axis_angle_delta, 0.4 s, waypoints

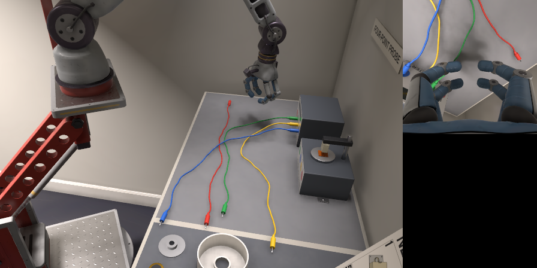R 746 -113 103, -2 7 -100, -26 96 7, 26, tips 18 -21 131, 18 21 130, -18 21 131, -18 -20 131. Base. Camera 172 -1034 675, 30 77 -56, 94 -35 1

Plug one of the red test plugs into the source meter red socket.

position: -2.1 7.1 -0.5; rotation: -0.08 -0.05 1.00 25.7; gripper: 2.6; thumb: 0.0 0.0 0.0; index: 0.0 0.1 0.0; middle: 0.0 0.0 0.0; ring: 0.0 0.0 0.0
base: 0.0 0.0 0.0
